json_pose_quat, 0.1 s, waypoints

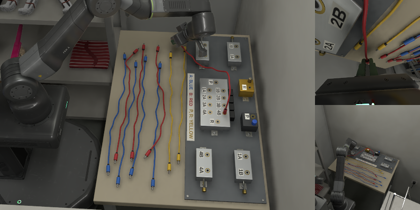R 605 281 844, -42 44 -79, -73 -68 0, 10. Base. Camera 584 -811 1948, -3 57 -82, 100 5 0
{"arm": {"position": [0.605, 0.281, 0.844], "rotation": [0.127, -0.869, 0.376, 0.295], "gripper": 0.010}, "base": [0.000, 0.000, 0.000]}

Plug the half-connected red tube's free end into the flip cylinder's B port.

{"arm": {"position": [0.609, 0.236, 0.891], "rotation": [0.079, -0.912, 0.340, 0.215], "gripper": 0.000}, "base": [0.000, 0.001, 0.000]}
